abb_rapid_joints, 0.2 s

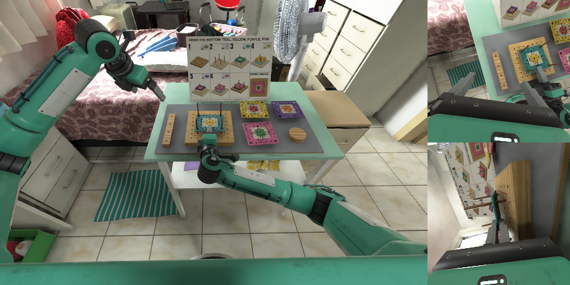R joints 39 16 -71 105 -36 -77 -14, 633 8 55, 99 0 -16, -16 0 -99, 5. L joints 67 41 -46 105 67 -98 -155, 648 214 222, 39 -19 -90, -43 -90 1, 108. Torso joints 530. Base. Camera 133 0 557, 65 -1 -76, -2 -100 0
T_ROB_R: MoveAbsJ [38.9,16.3,-70.9,105.3,-35.5,-77.4,-13.6], vmax, fine, tool0;
T_ROB_R: g_MoveTo 5.4;
T_ROB_L: MoveAbsJ [67.5,41.0,-46.1,105.3,67.1,-98.1,-154.9], vmax, fine, tool0;
T_ROB_L: g_MoveTo 107.6;
Set_torso [529.7];
Set_base [0.0,0.0,0.0];

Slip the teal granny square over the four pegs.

T_ROB_R: MoveAbsJ [38.9,16.2,-70.9,105.3,-35.5,-77.5,-13.7], vmax, fine, tool0;
T_ROB_R: g_MoveTo 17.7;
